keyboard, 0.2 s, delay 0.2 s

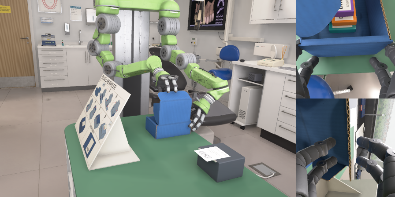R 111 275 1056, 29 44 -85, 14 -90 -41, 32, tips 18 -23 146, 18 25 146, -18 26 146, -18 -23 147. L 206 434 1116, -68 69 -24, -33 1 95, 119, tips 18 68 148, 18 -67 147, -18 -56 150, -18 52 151. Base. Camera 1216, 1 27 96, 100 -3 0

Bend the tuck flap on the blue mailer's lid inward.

R> a1 r19 w10 i5 j2 x2 L> x19 thumb 0 -16 -2 index 0 23 -7 middle 0 22 -7 ring 0 -22 -7
